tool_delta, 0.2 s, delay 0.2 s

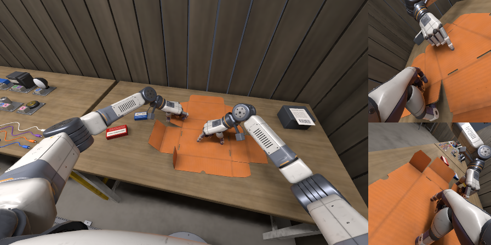R 123 579 403, -1 100 1, -99 -1 13, 70, tips 15 -13 122, 15 101 125, 6 44 75, -10 40 67, -21 39 60. L -32 575 537, 17 98 12, -98 17 -3, 29, tips 16 -17 107, 16 -77 107, 6 -43 74, -10 -40 66, -22 -39 59. Base. Camera 592, 0 74 67, 100 0 0

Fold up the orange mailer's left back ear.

R501497514501501500485t498506501i501491502m500500501r500500500l500500500 L506435474500500500499t499500500i500499500m500500500r500500500l500500500 B500500500
